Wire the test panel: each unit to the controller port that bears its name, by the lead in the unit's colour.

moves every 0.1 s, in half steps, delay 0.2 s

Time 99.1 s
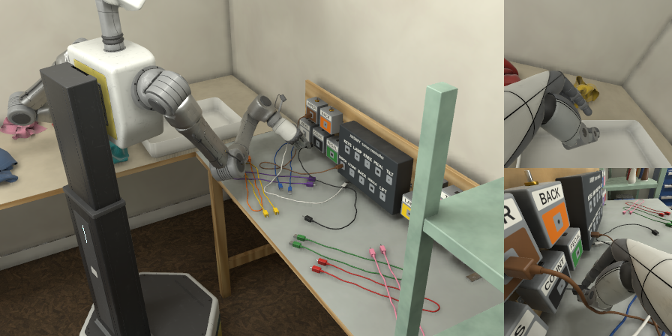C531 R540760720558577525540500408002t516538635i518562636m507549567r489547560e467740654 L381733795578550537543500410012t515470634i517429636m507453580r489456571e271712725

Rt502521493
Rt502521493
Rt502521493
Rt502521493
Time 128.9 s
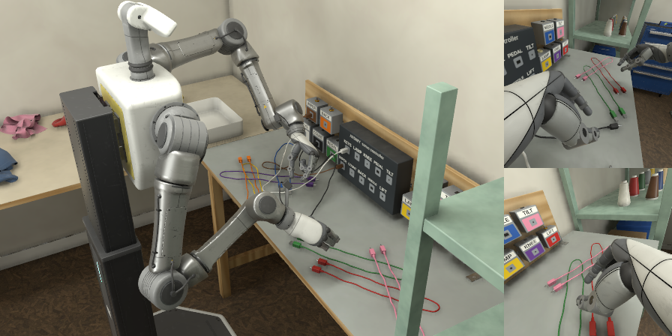C531 R544748557553571548567500426012t515530634i516571636m507547580r489544571e429746509 L527742630465577447417500555012t515470634i517429636m507453580r489456571e475650715

hold
hold
hold
hold
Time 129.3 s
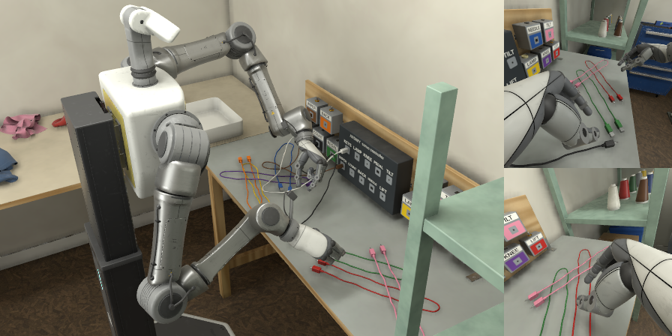C531 R545748549554571546566500425012t515530634i516571636m507547580r489544571e430746505 L530742622464577447418500557012t515470634i517429636m507453580r489456571e478650710

hold
hold
hold
hold
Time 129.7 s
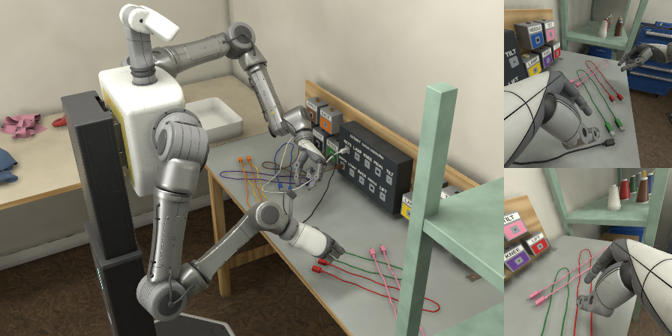C531 R545748549554571546566499425012t515530634i516571636m507547580r489544571e429746505 L530742622464577447418500557012t515470634i517429636m507453580r489456571e478650710

L495520495500502500500
L491544485
L491566481500506500500
L491574481500508500500
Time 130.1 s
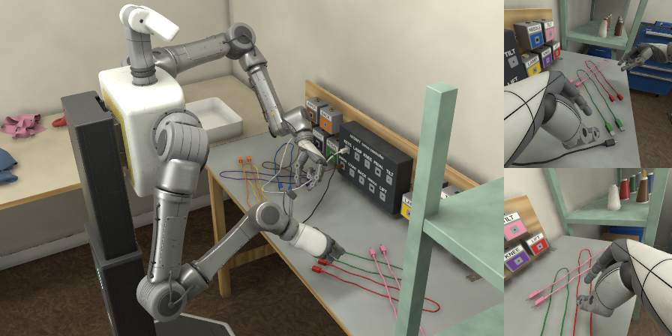C531 R545748549554571546566499425012t515530634i516571636m507547580r489544571e430746505 L529745622463577447418500557012t515470634i517429636m507453580r489456571e479654709

L492566487500506500500
L495550495500504498500
L498526498
hold
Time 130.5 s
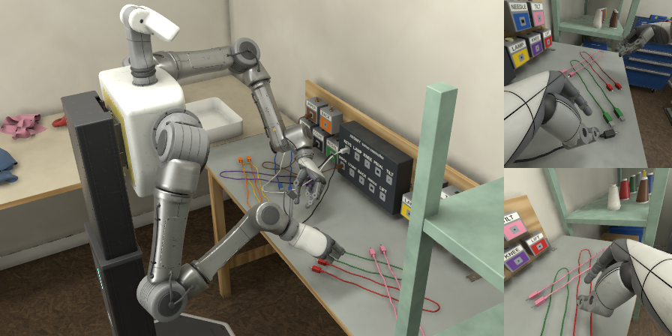C531 R545748549554571546566499425012t515530634i516571636m507547580r489544571e430746505 L528760618460576449421500561012t515470634i517429636m507453580r489456571e482665704

hold
hold
L488510490
L478524478
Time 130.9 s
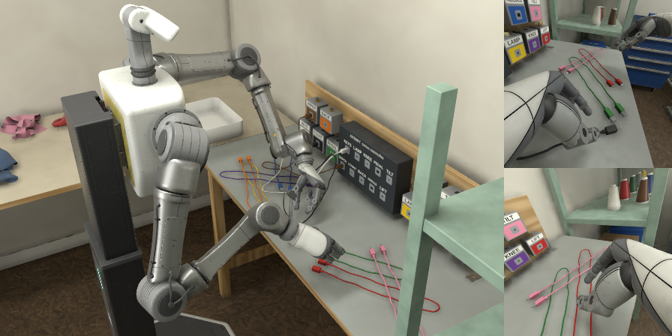C531 R545748549554571546566499425012t515530634i516571636m507547580r489544571e429746505 L528762618461577449421500562012t515470634i517429636m507453580r489456571e482666704

L472534470
L474536470
L479534475500500500500
L482530481
